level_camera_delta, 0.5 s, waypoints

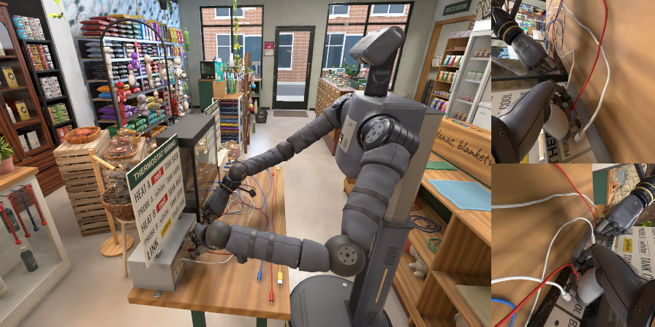R -155 603 802, -64 74 19, -11 16 -98, 0, tips 18 36 105, 19 57 107, 7 45 63, -10 42 56, -22 41 51. L -175 603 623, -66 75 4, -12 -6 -99, 0, tips 19 -36 106, 19 -57 108, 6 -45 63, -10 -43 56, -22 -42 51. Base. Camera 1526, 0 41 91, 100 0 0

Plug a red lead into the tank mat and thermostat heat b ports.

R500499500500500500500t499498500i500501500m500500501r500500500l500500500 L500500500500500500501t500502500i500499500m500500501r500500500l501500500 B500500500
